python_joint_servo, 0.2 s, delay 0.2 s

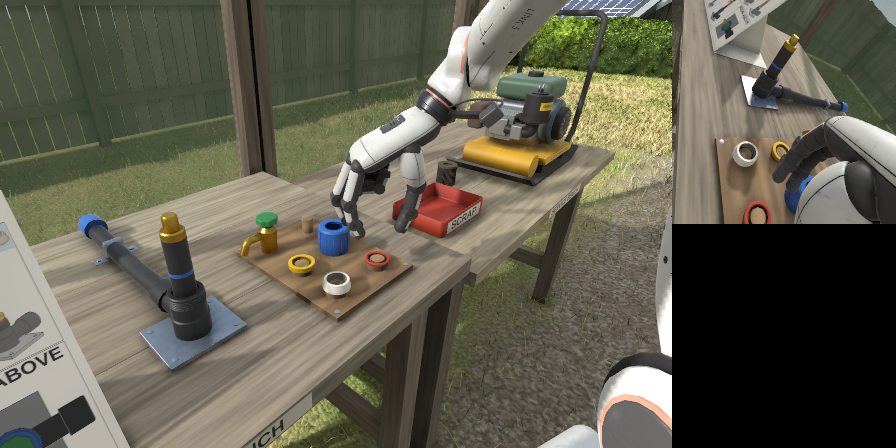R joints 23 15 106 19 79 -134, 553 -67 99, 0 0 -100, 37 93 0, 51, tips 21 30 176, 34 102 178, 9 103 178, -14 57 94, -31 55 85. Torso joints 398. Base. Camera 41 266 427, 79 -39 -48, -44 -90 0
arm.servo_j([0.406, 0.268, 1.845, 0.330, 1.372, -2.334])
arm.gripper.move(0.051)
arm.move_thumb(0.021, 0.030, 0.176)
arm.move_index(0.034, 0.102, 0.178)
arm.move_middle(0.009, 0.103, 0.178)
arm.move_ring(-0.014, 0.057, 0.094)
arm.move_little(-0.031, 0.055, 0.085)
torso.move(0.398)
base.move(0.000, 0.000, 0.000)

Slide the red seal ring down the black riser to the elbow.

arm.servo_j([0.406, 0.287, 1.856, 0.347, 1.343, -2.344])
arm.move_index(0.034, 0.103, 0.178)
arm.move_middle(0.009, 0.103, 0.177)
arm.move_little(-0.030, 0.056, 0.084)
